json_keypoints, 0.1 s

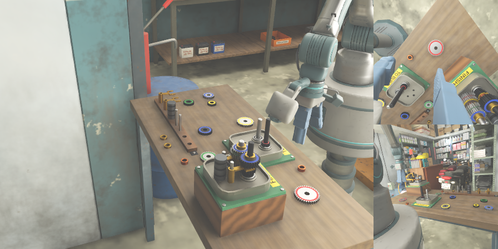R 418 432 981, 5 4 -100, 77 63 7, 81. Base. Camera 846 1301 1567, -11 -85 -51, -99 13 0
{"arm": {"points": [411.1, 427.1, 1100.2, 378.6, 400.5, 977.0, 456.6, 464.1, 984.0]}, "base": [0.0, 0.0, 0.000]}

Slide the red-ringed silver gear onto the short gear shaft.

{"arm": {"points": [402.4, 472.7, 1062.3, 374.9, 444.9, 938.1, 443.8, 518.0, 947.5]}, "base": [0.2, 0.1, 0.000]}
